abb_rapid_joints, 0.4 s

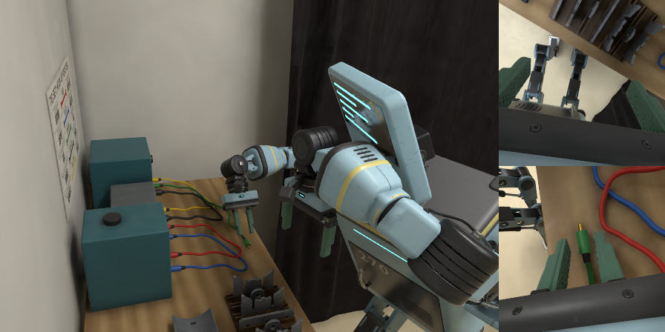R joints 131 126 -99 128 -58 82 -71, 248 -432 907, 17 60 -78, 95 -30 -2, 28. L joints 150 1 -77 89 -60 103 -85, 359 -69 1132, 0 0 -100, 0 -100 0, 110. Torso joints 358. Base. Camera 898 439 1615, -55 -73 -41, -81 58 4
T_ROB_R: MoveAbsJ [131.4,125.9,-98.8,128.0,-58.4,82.0,-71.1], vmax, fine, tool0;
T_ROB_R: g_MoveTo 28.2;
T_ROB_L: MoveAbsJ [150.0,1.0,-76.6,89.1,-60.0,102.5,-84.9], vmax, fine, tool0;
T_ROB_L: g_MoveTo 110.0;
Set_torso [357.9];
Set_base [0.0,0.0,0.0];

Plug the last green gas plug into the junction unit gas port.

T_ROB_R: MoveAbsJ [130.4,125.6,-104.9,128.1,-61.8,76.7,-73.6], vmax, fine, tool0;
T_ROB_L: MoveAbsJ [149.8,1.0,-76.7,89.3,-60.1,102.4,-84.8], vmax, fine, tool0;
Set_torso [359.1];
Set_base [0.1,-0.1,0.0];
